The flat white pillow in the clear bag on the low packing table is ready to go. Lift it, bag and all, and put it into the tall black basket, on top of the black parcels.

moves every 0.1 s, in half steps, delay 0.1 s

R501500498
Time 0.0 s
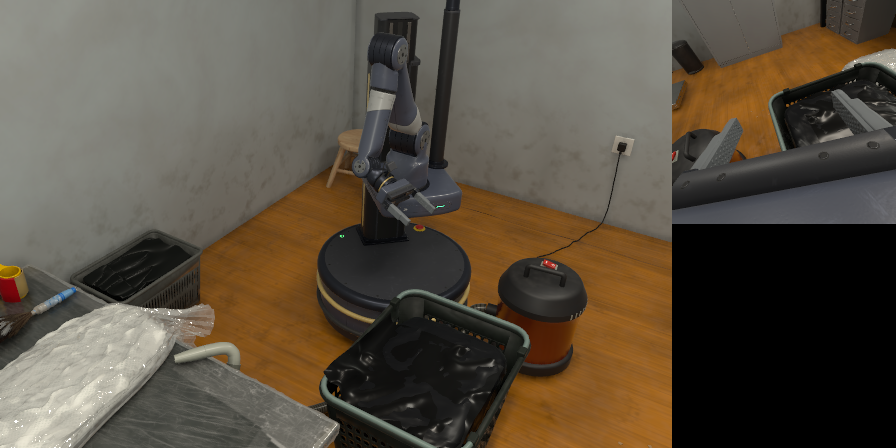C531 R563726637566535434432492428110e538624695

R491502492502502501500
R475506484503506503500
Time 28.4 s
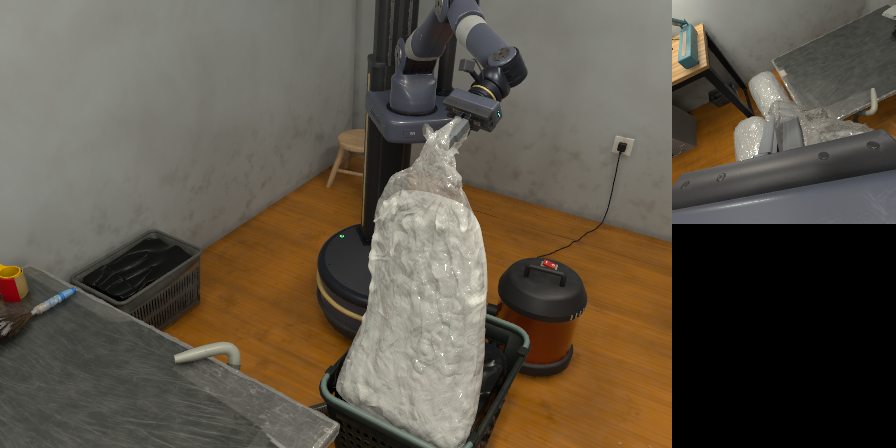C531 R555630543438552441431500572002e576583659

R502594501508500491500
R503606505509500492500
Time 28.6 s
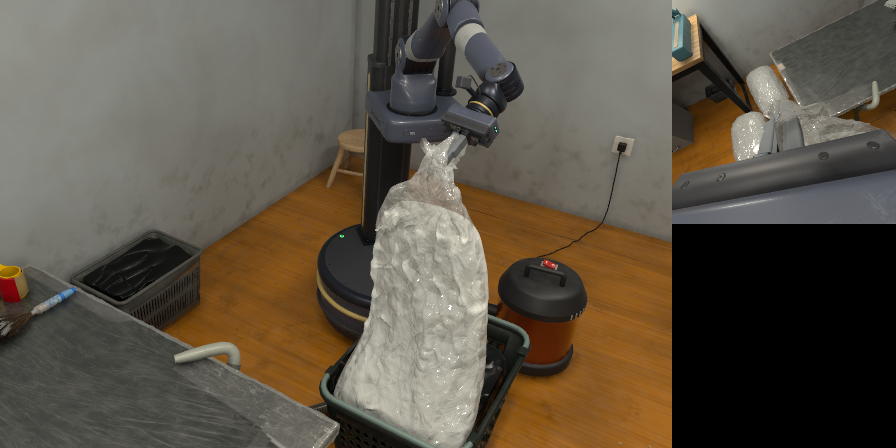C531 R555639542440555442431500572002e576585657

R508606509506500492500
R513602519505500494500
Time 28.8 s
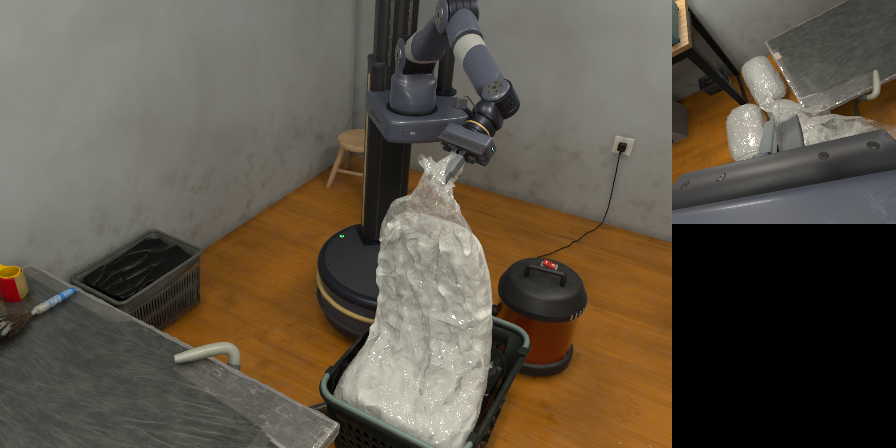C531 R556654543442559444431500572002e577591654

R519600527
R522602532503500497500
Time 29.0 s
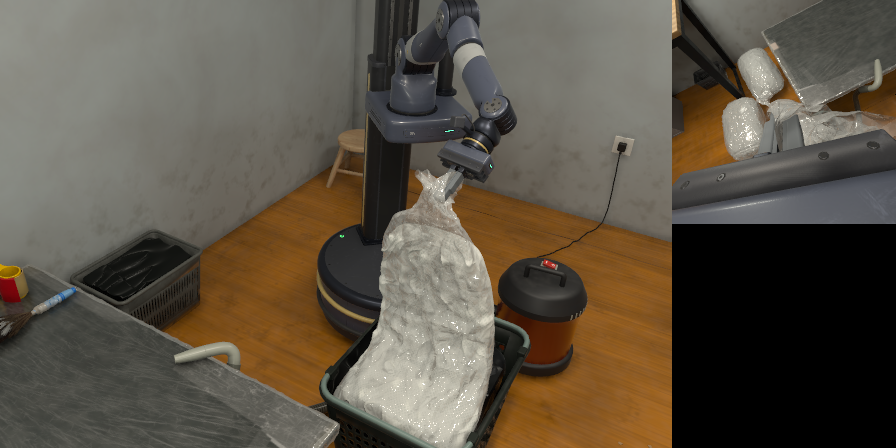C531 R557662545443561445431500572002e577592653

R524598536
R526596540
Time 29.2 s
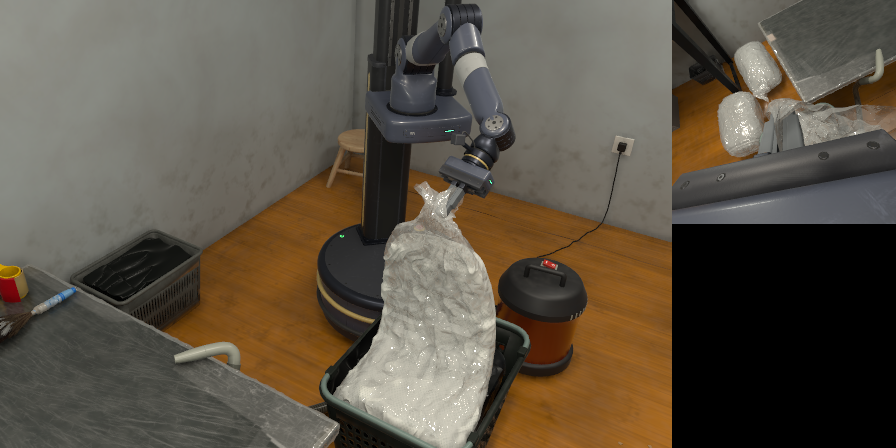C531 R560673549443562445431500572002e579594652

R527600542502498501500
R527598539
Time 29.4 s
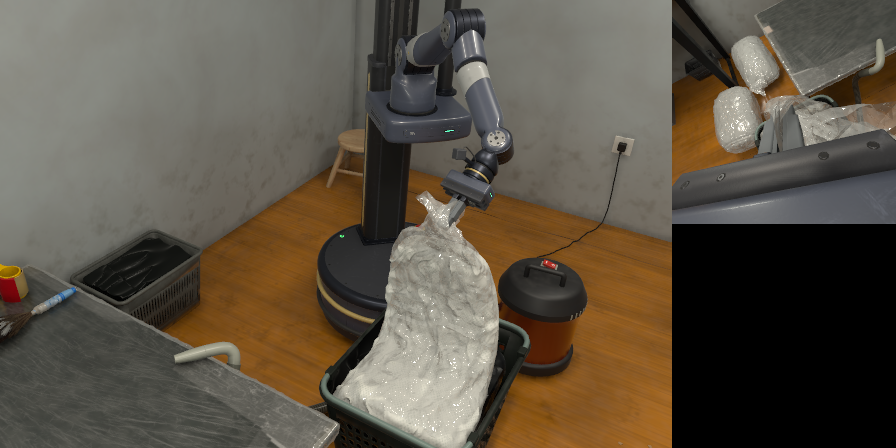C531 R563684553443562445431500572002e581597651

R526600535500498500500
R524602534501496498500
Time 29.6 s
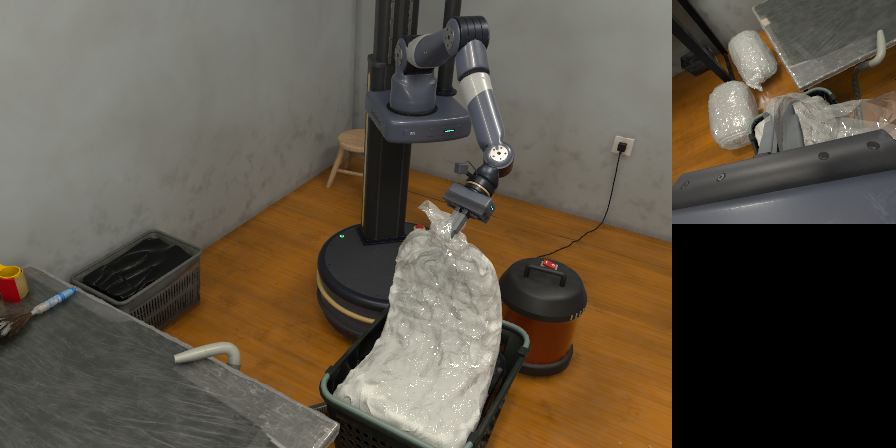C531 R567698558444561445430500571002e584604649

R522602532501496498500
R521600531500494500500
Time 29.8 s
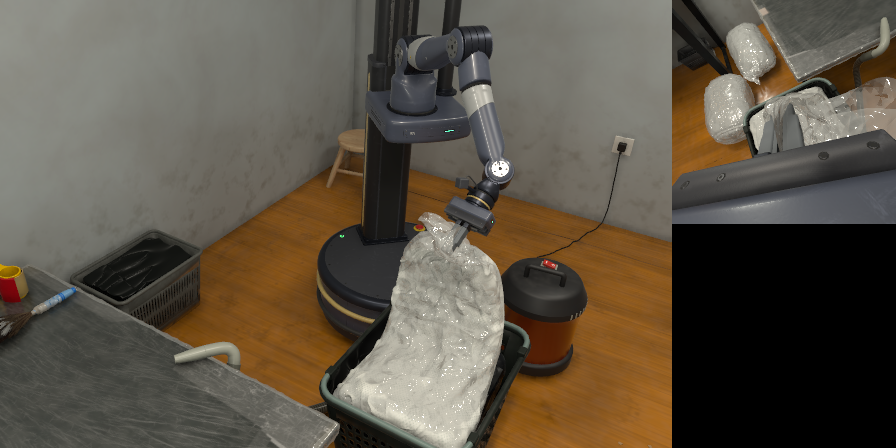C531 R568707561444562445429499570002e585607648

R521604528500492500500
R520604525501492498500
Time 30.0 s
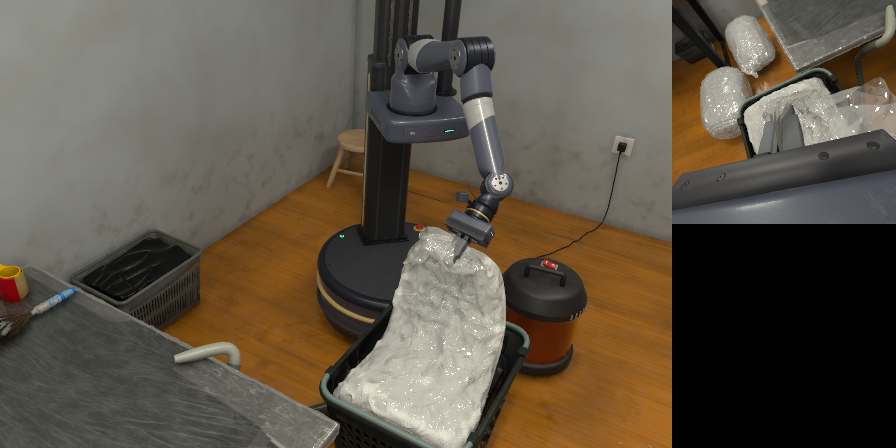C531 R571718564446562443427499569002e588613647

R519606524501492498500
R519606524500492500500
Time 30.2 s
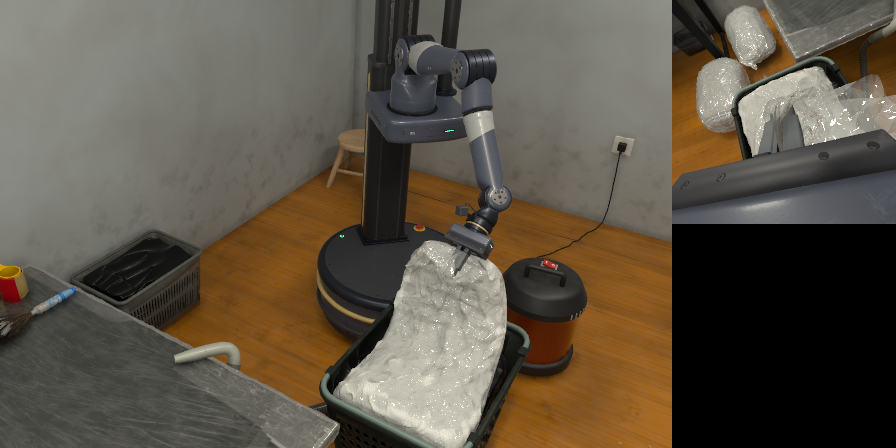C531 R573729567448563442426499567002e589621646

R519604521498492499500
R517602520498492499500
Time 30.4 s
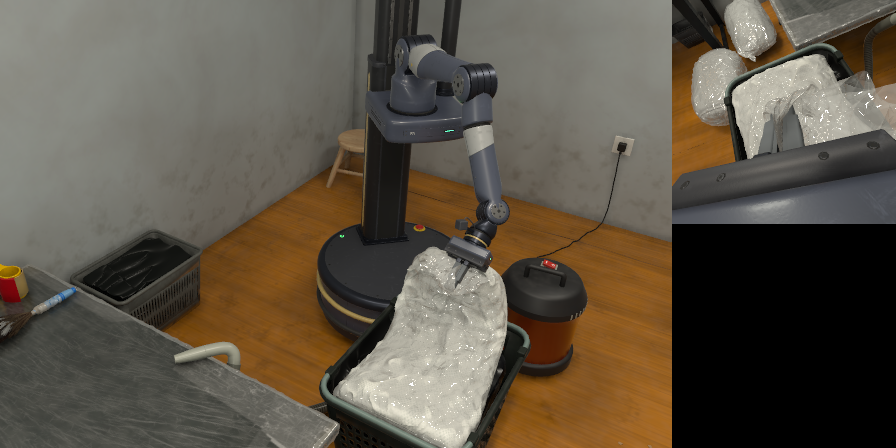C531 R576744570450563440423500564002e592634645

R513598519501492498500
R511592515501492498500
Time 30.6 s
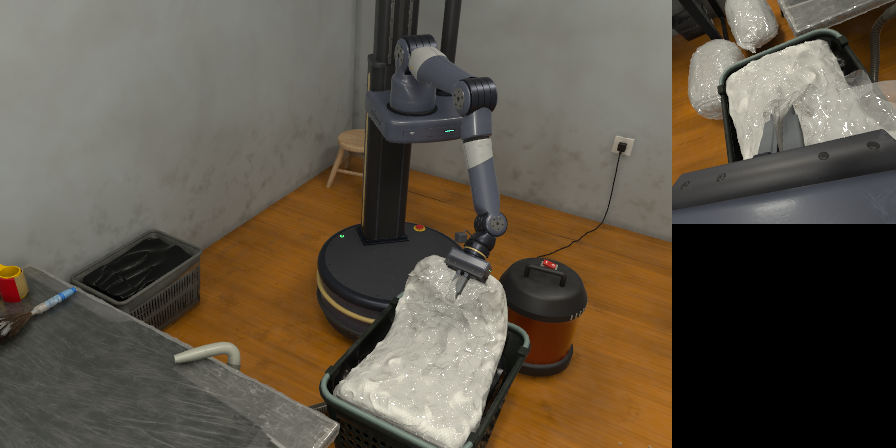C531 R577755572452563440422500562002e593644646

R508582509500494500500
R506580508500496500500
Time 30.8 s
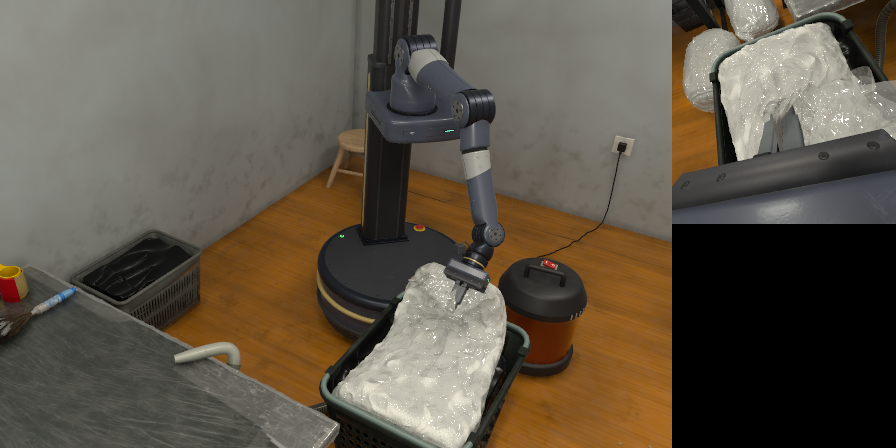C531 R578761573453564439420500561002e593647646

R505572507500496500500
R505562504498496499500
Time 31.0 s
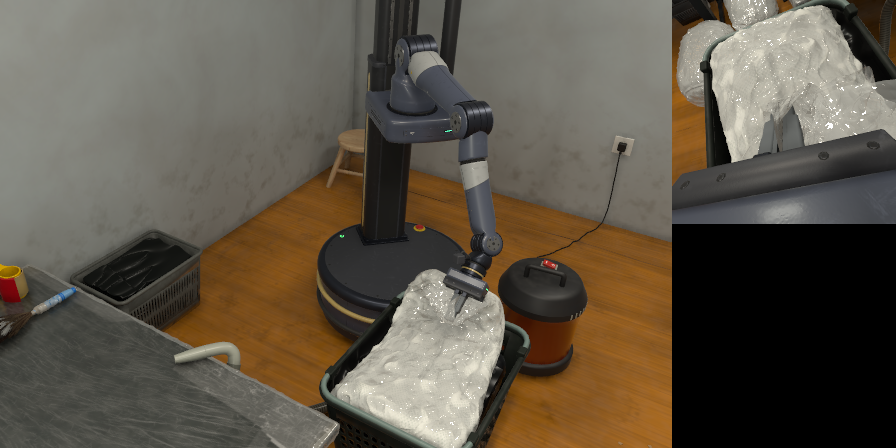C531 R579771575454565439420499560002e592660649

R502550501498496499500
R500536500
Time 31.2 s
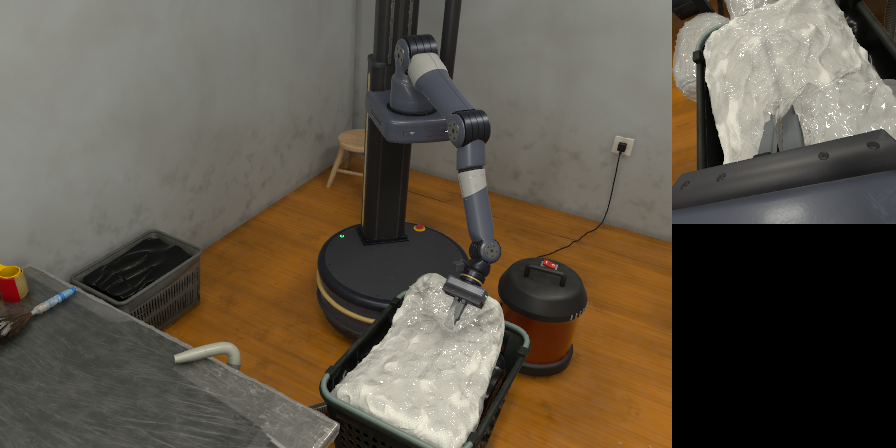C531 R580776575455565439419500559002e592663650

R498520499
hold
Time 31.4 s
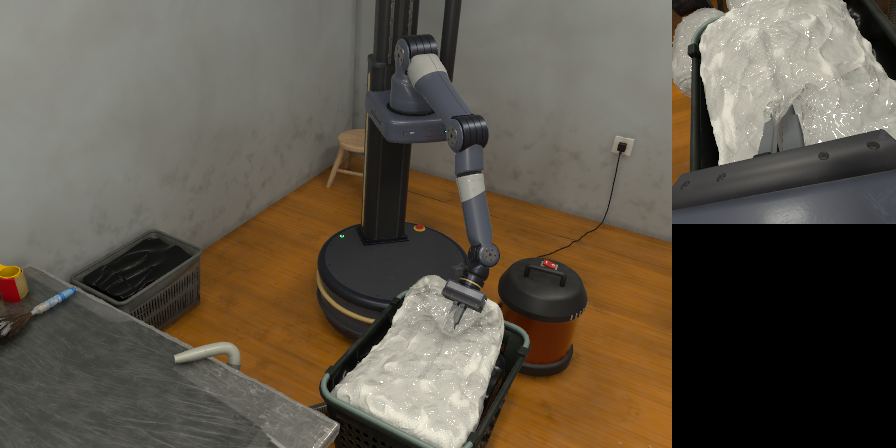C531 R580779575456565439419500558002e592667651

hold
hold
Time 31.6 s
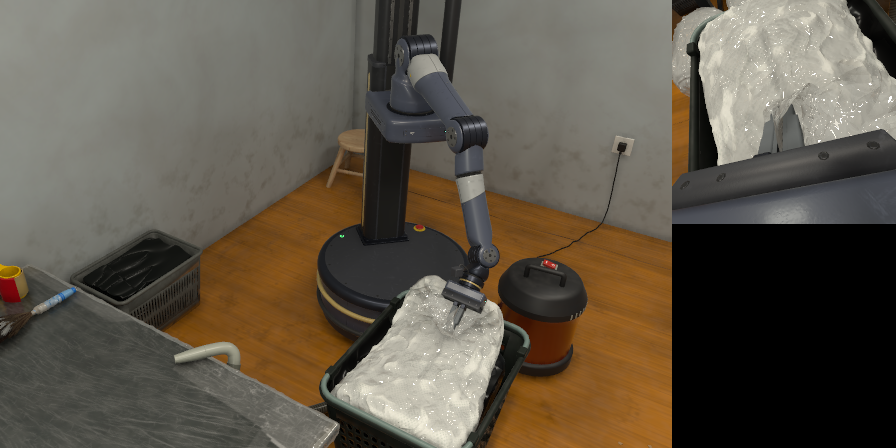C531 R580779576456565438419500558002e592668651

hold
hold
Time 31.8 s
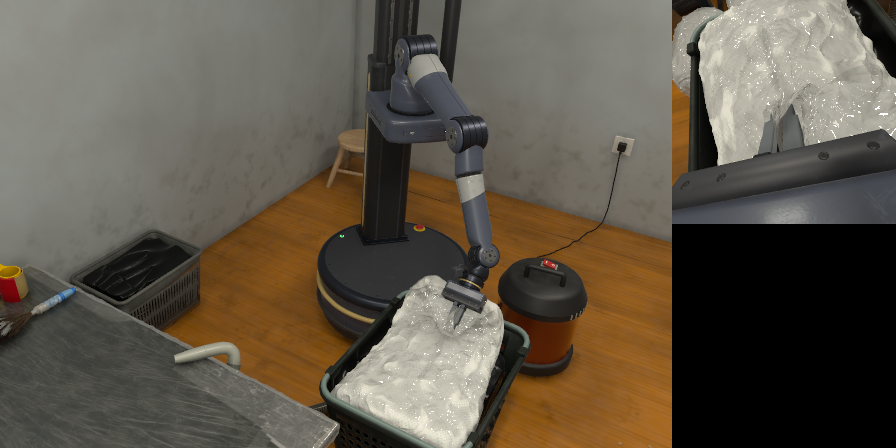C531 R580779576456565438419500558002e592668651

hold
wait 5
R500500500500500500500
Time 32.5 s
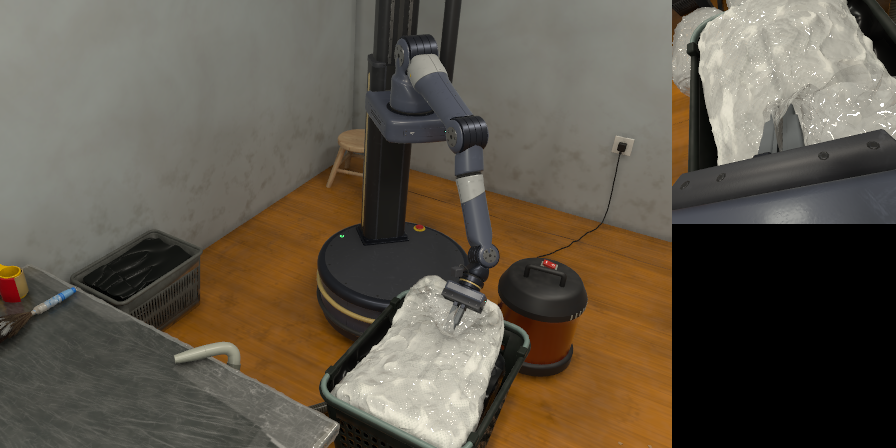C531 R580779576456565438419500558002e592668651

hold
hold
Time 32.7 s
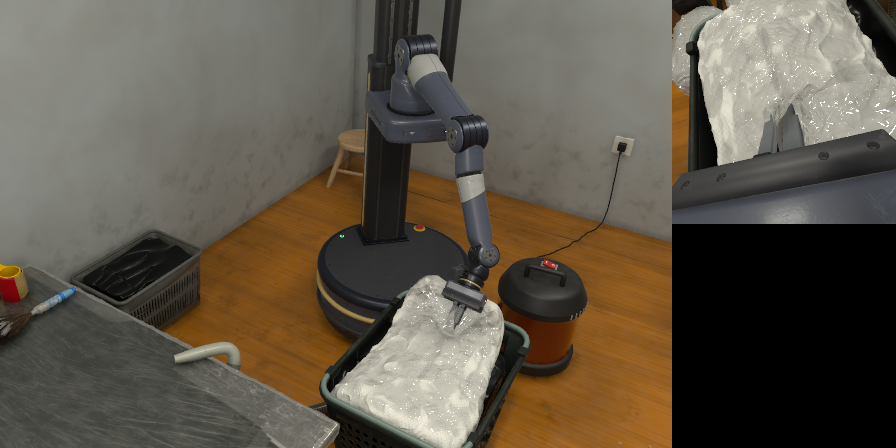C531 R580779576456566439419500558002e592668651

hold
R497502495499500502540
R497502495499500502540
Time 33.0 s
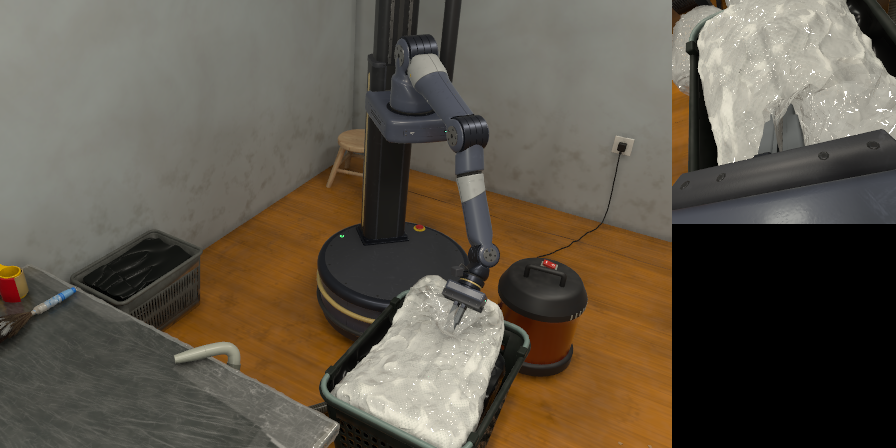C531 R580779576456566439419500558002e592668651

R498500496497500500540
R498500496497500500540
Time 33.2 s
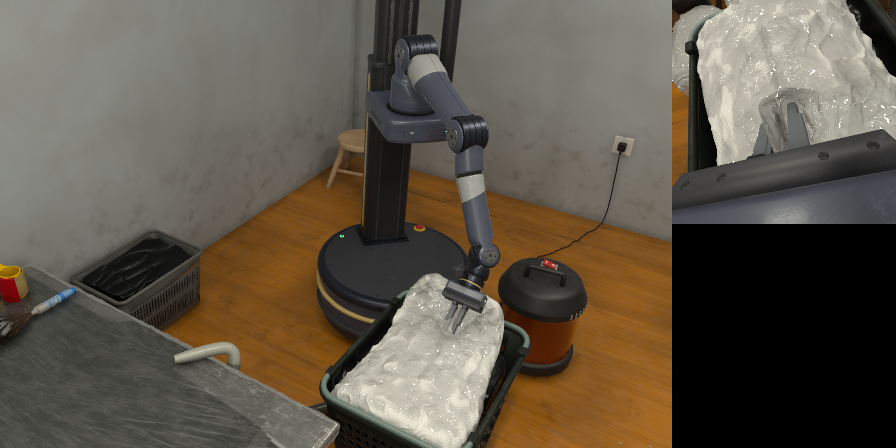C531 R580779576456566439419499559015e592668651

R498500496499498502540
R498500496499500502533
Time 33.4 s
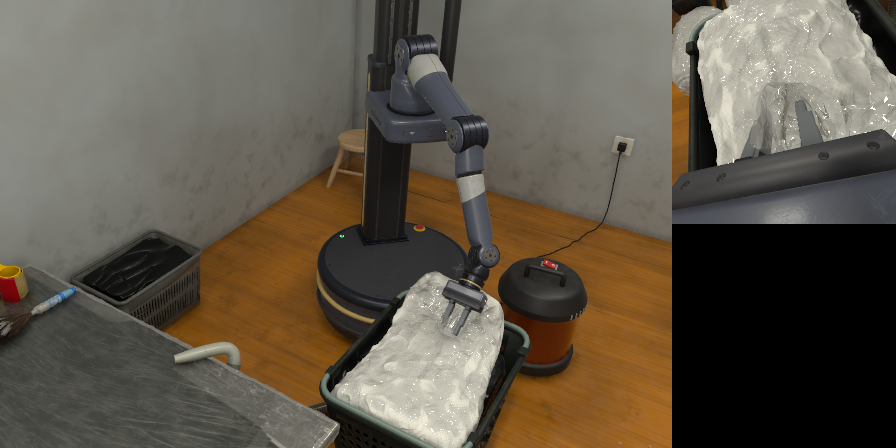C531 R580779576456566439419500559033e592668651

hold
hold
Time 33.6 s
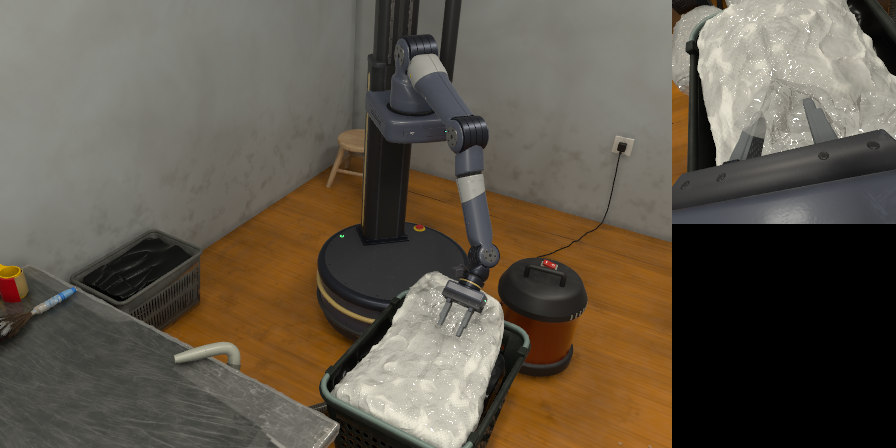C531 R580779576456565439419500558051e592668651

hold
hold
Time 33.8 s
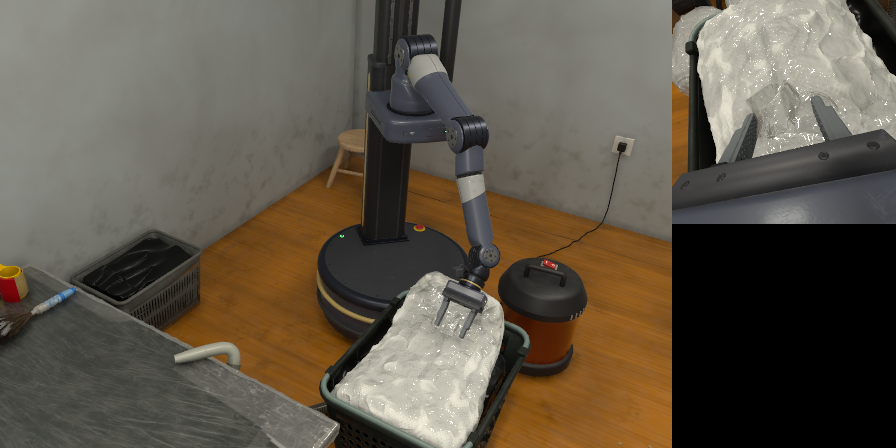C531 R580780576455565439419500559065e592668651

R497498495500498500540
R498494499501498498540
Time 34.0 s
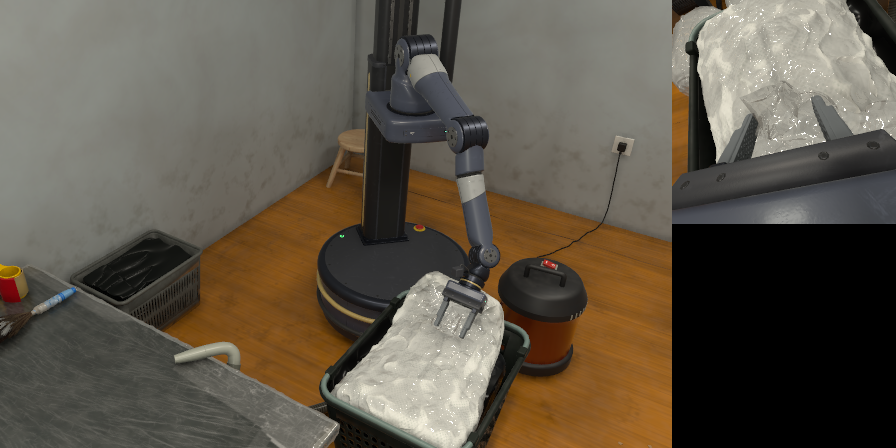C531 R580780576455565439419500559065e592668651

R502486501504500495536
R508476506511500491500
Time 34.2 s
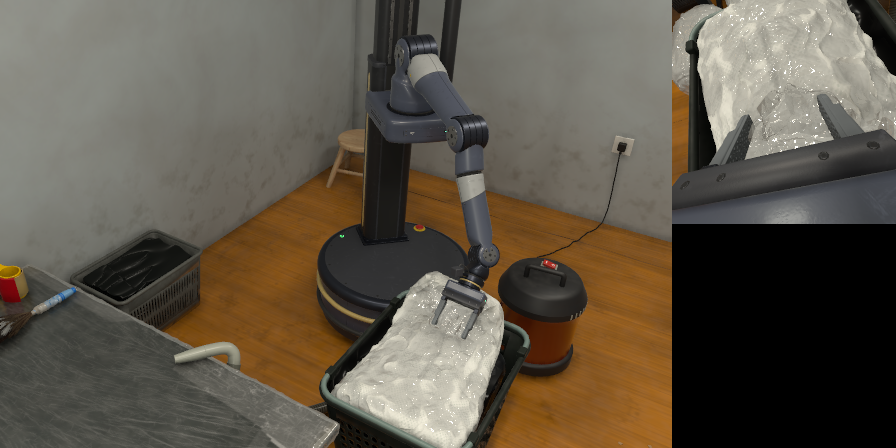C531 R580779576456566439419500558082e592667651

R511466515516500487500
R516456521519500487500
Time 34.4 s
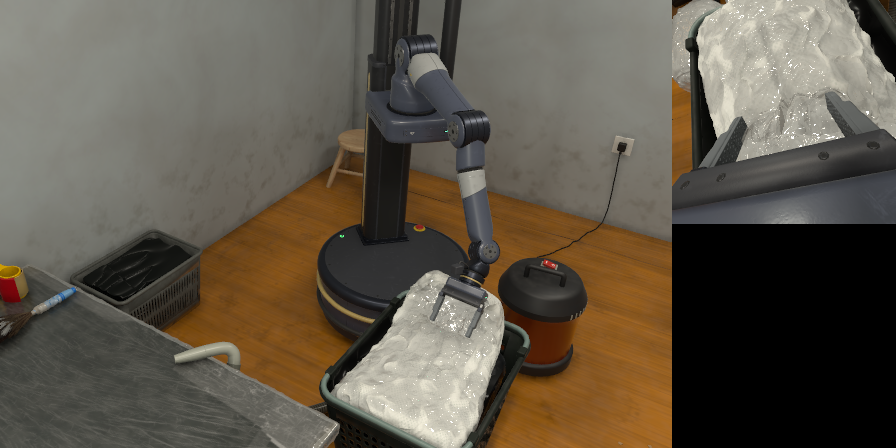C531 R581777577459570442419500558100e592662649

R522446527520500486500
R524434531520500486500
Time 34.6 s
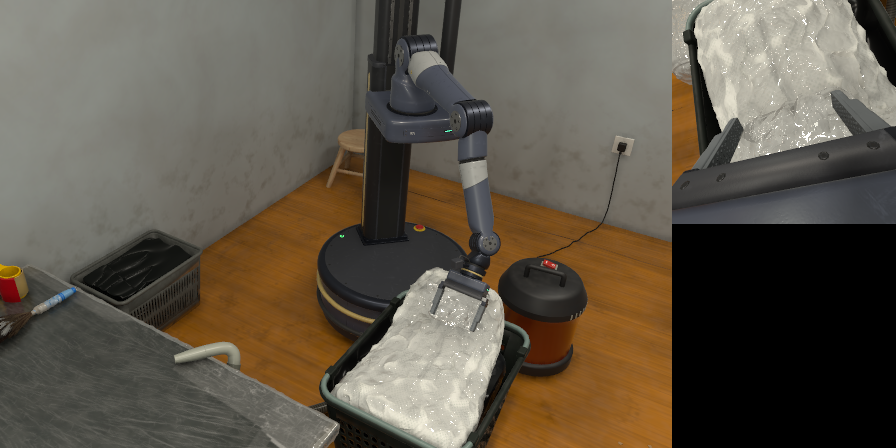C531 R583772580462576447419500558108e593653647

R527422533518500489500
R527416533512500492500
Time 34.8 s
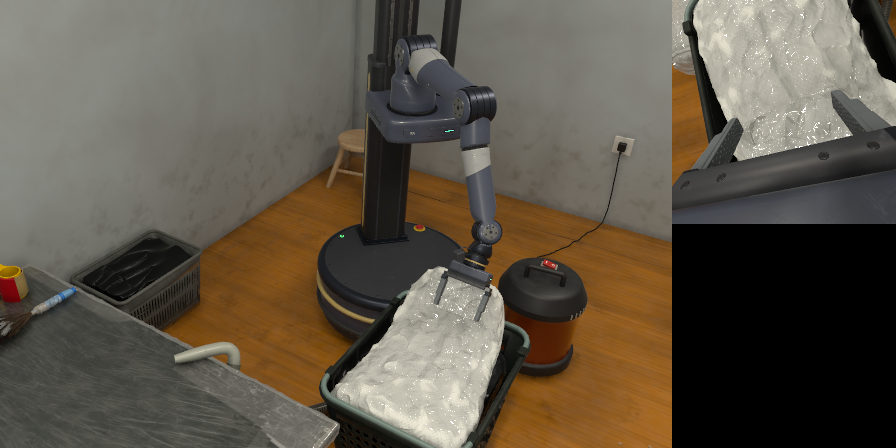C531 R586766583466582453419500558109e593642646

R524412534508500494500
R521404531
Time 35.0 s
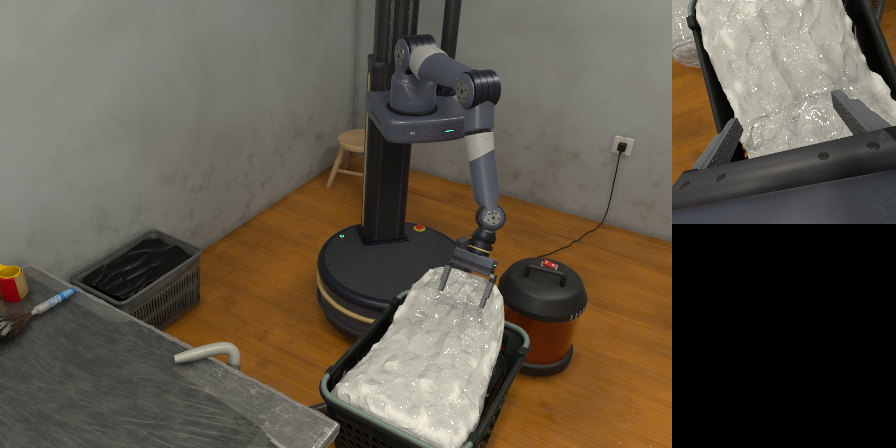C531 R589757587469585456418500558109e594632646

R519404527
R517402523497500503500
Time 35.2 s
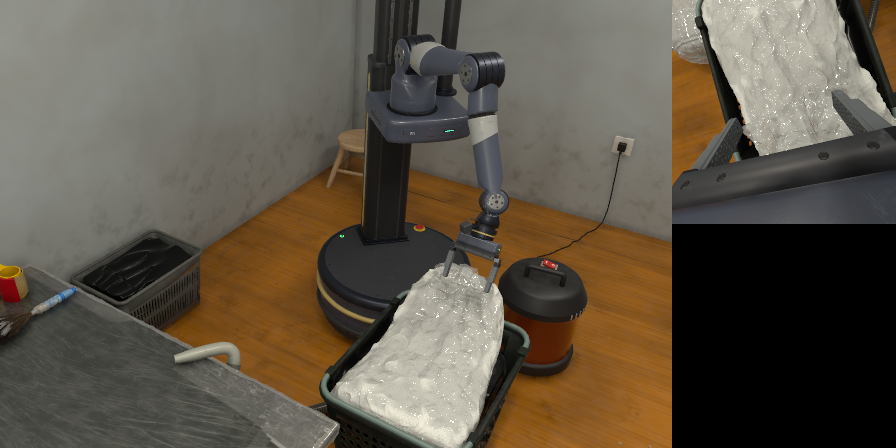C531 R591745591471586458418501558110e596615649

R513396519495500506500
R508406515494500508500
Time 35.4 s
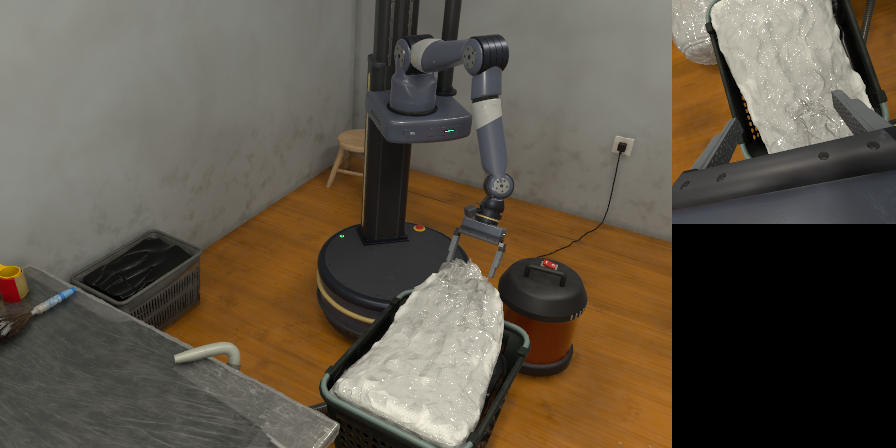C531 R593736593470585457418501558110e597610651

R508422509492500506500
R505440507493500505500
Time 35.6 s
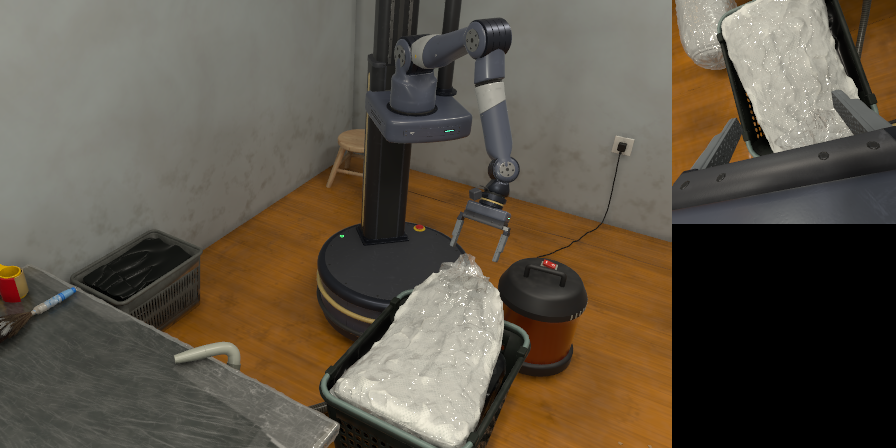C531 R594724595467583454418500558110e598598656

R503456505496502505500
R502474501
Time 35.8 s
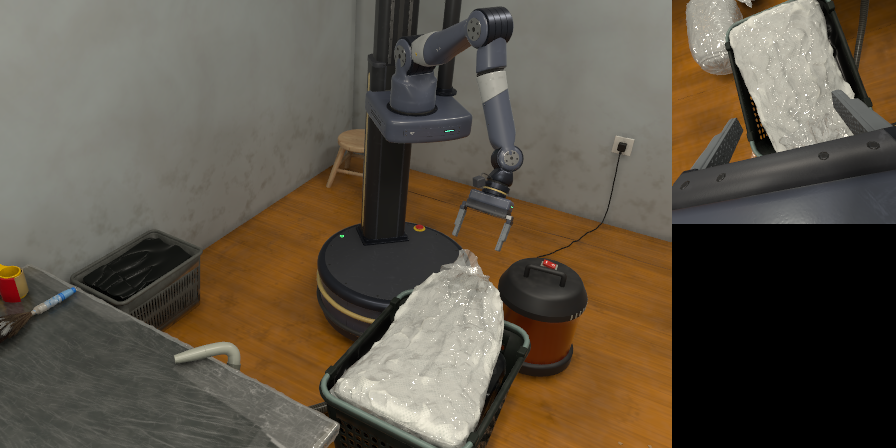C531 R595719596467581452418500557110e598596658

R500490500499500502500
hold
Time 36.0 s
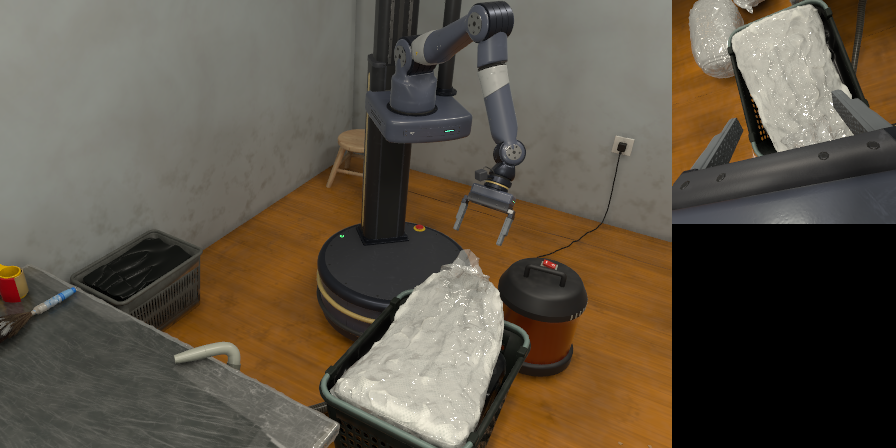C531 R595716596465580452419500558110e598594659

hold
hold
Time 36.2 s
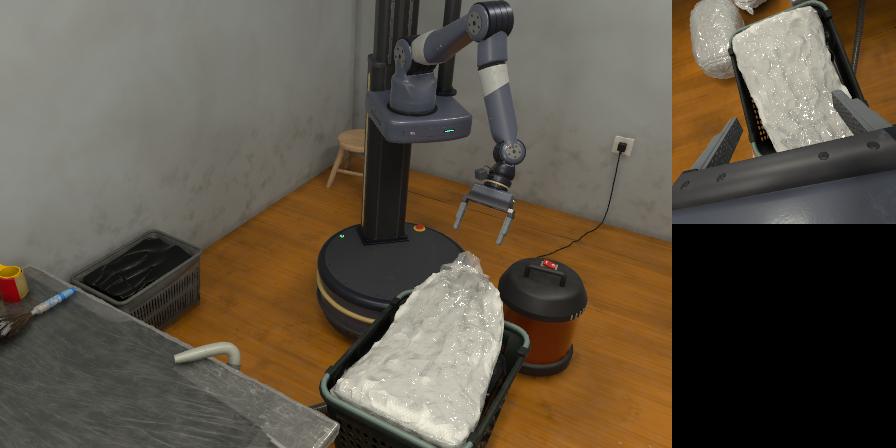C531 R595716596465580451418500558110e598594659

hold
hold
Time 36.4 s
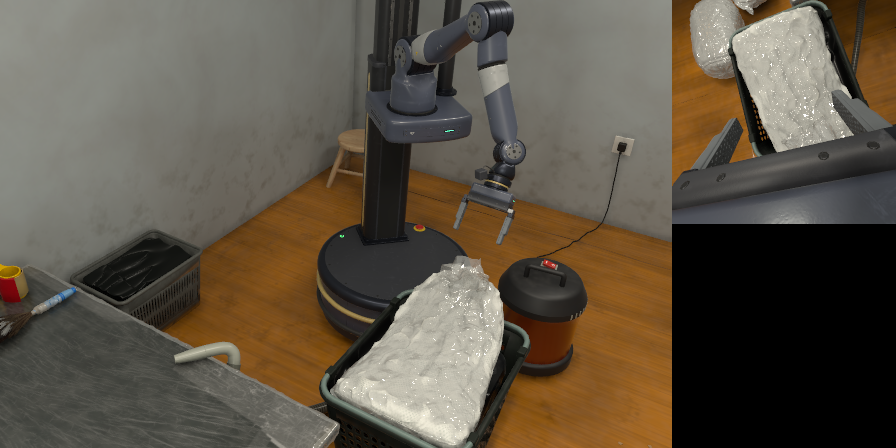C531 R595716596465580451418500558110e598594659

R498502499
hold
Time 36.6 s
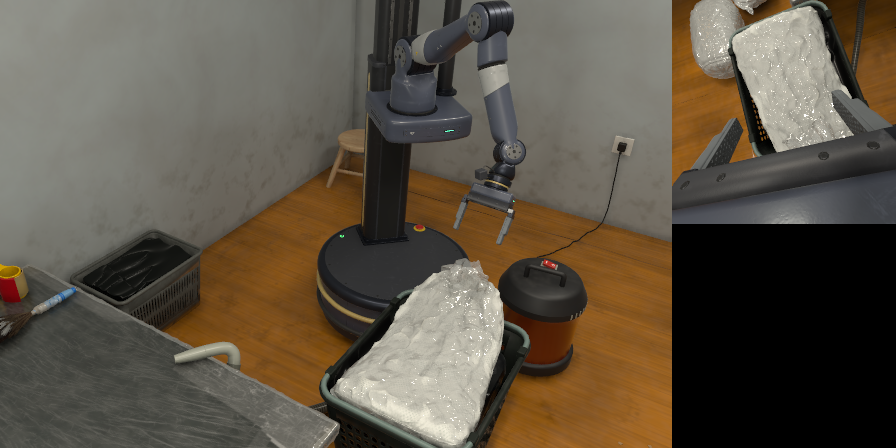C531 R595716596465580451418500558110e598594659

hold
hold
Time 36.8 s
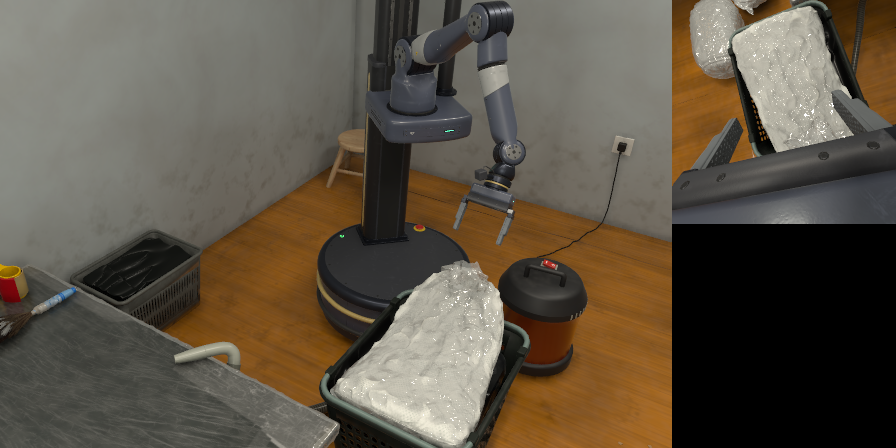C531 R595716596465580451418500558110e598594659

hold
hold
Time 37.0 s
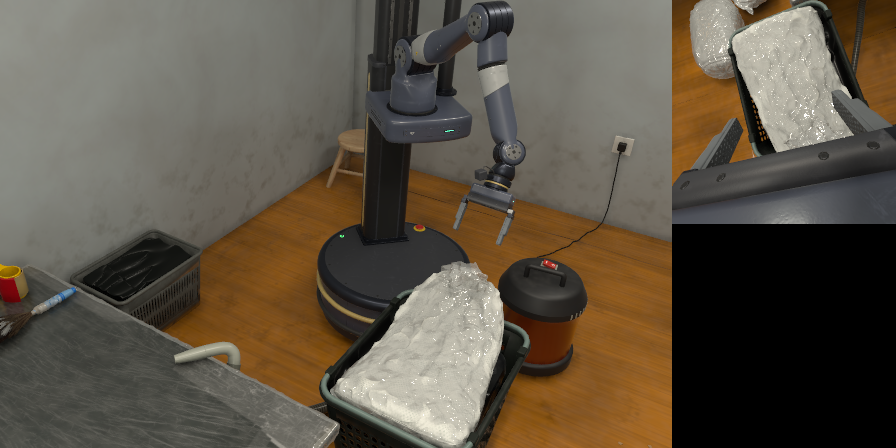C531 R595716596465580451418500558110e598594659

hold
hold
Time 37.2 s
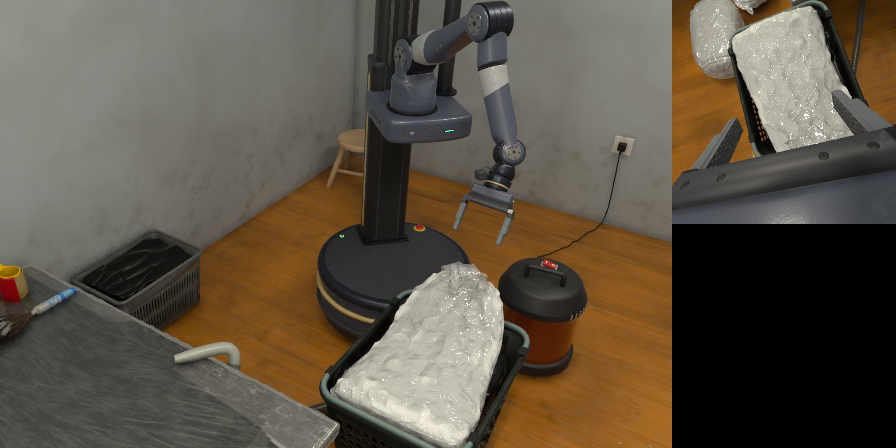C531 R595716596465580451418500558110e598594659

hold
hold
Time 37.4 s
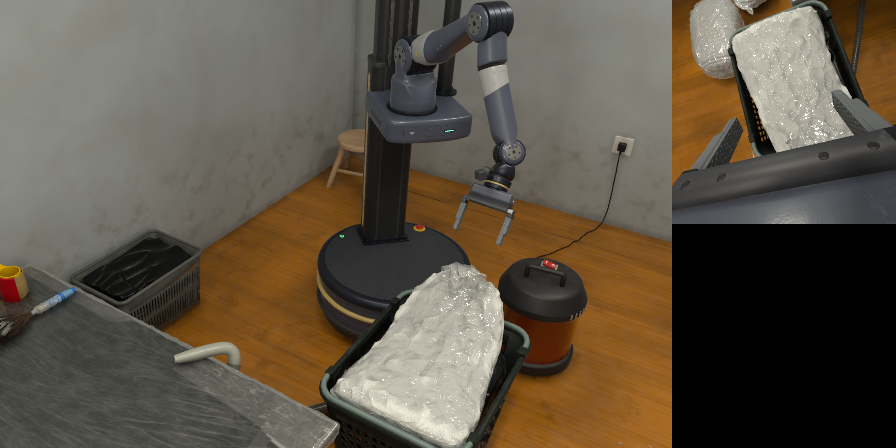C531 R595716596465580451418500558110e598594659

hold
hold
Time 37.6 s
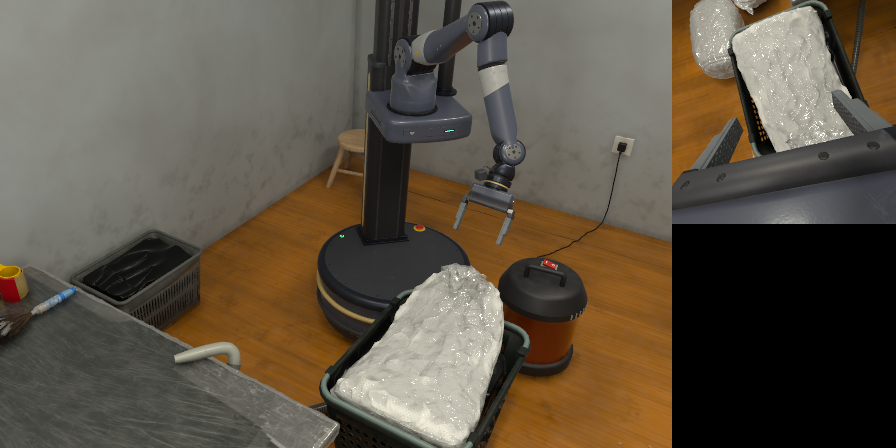C531 R595716596465580451418500558110e598594659

hold
hold
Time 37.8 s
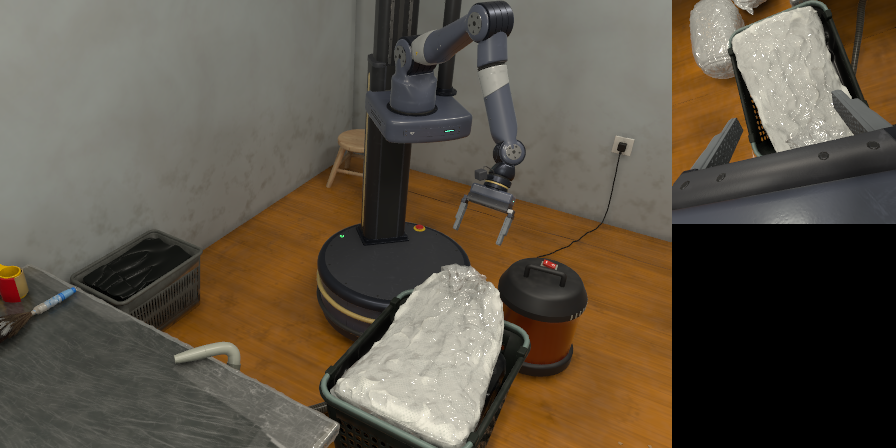C531 R595716596465580451418500558110e598594659

hold
hold
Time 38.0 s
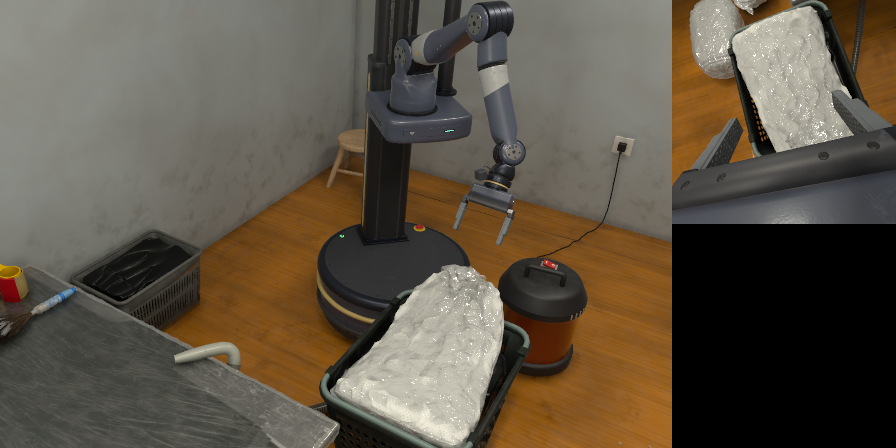C531 R595716596465580451418500558110e598594659

hold
hold
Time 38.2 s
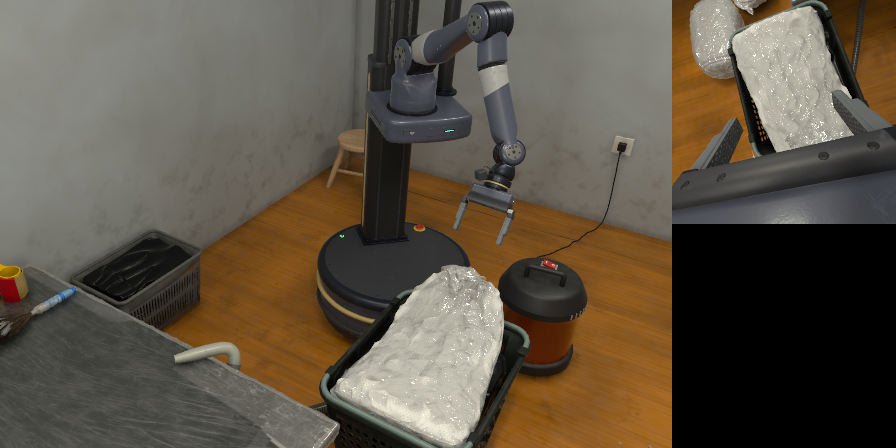C531 R595716596465580451418500558110e598594659

hold
hold
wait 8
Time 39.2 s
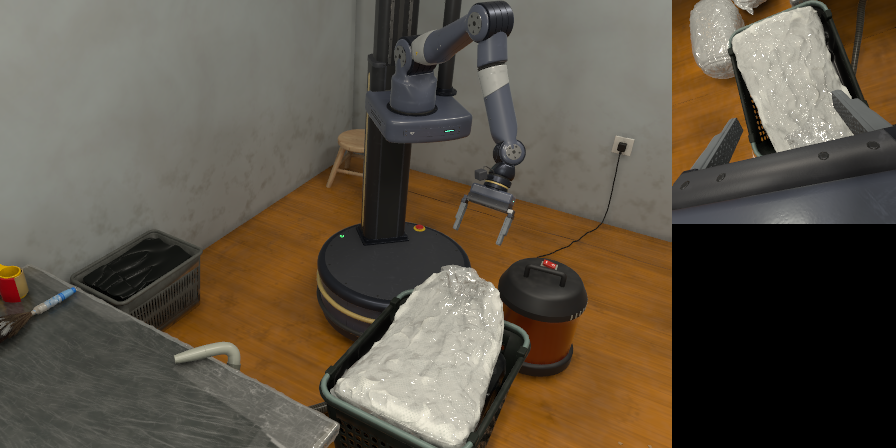C531 R595716596465580451418500558110e598594659

hold
hold
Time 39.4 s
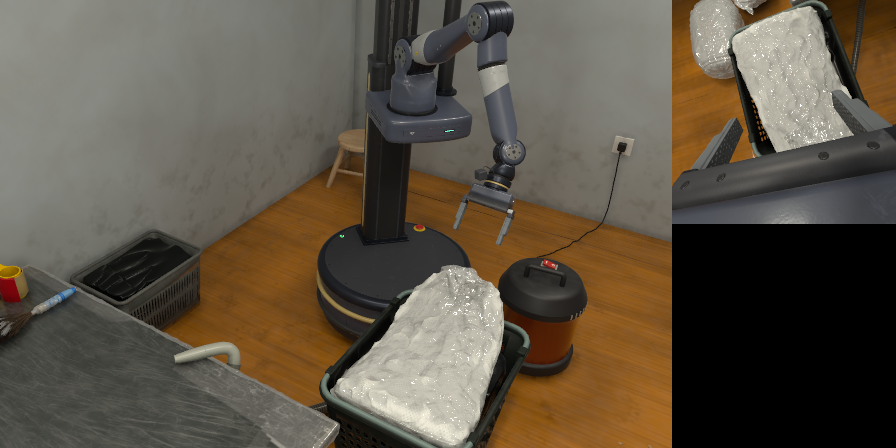C531 R595716596465580451418500558110e598594659

hold
hold
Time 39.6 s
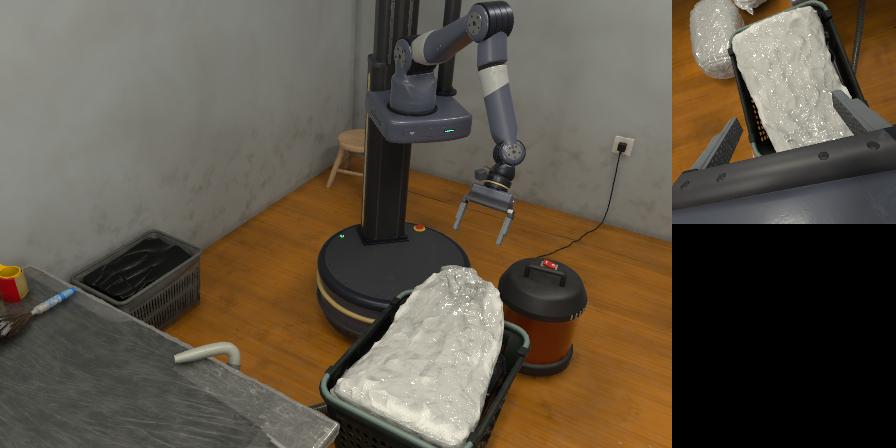C531 R595716596465580451418500558110e598594659

hold
hold
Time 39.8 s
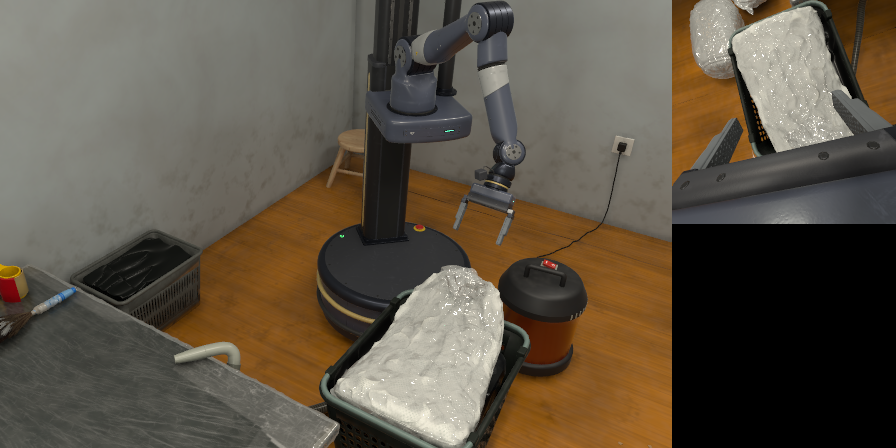C531 R595716596465580451418500558110e598594659

hold
hold
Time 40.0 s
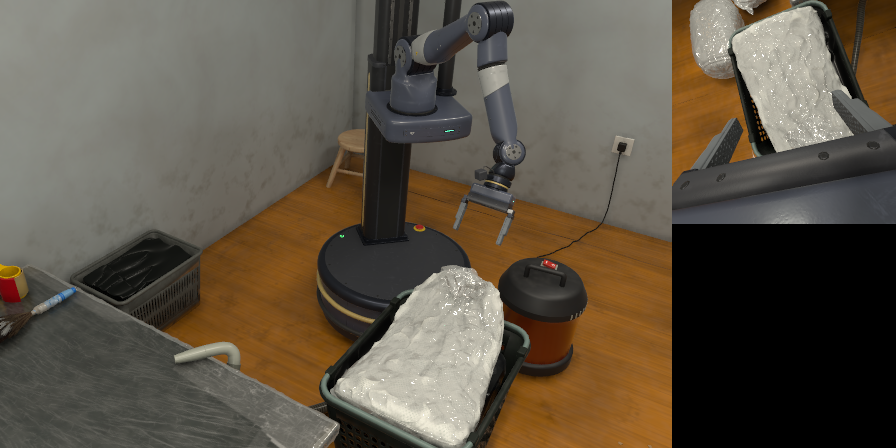C531 R595716596465580451418500558110e598594659

done
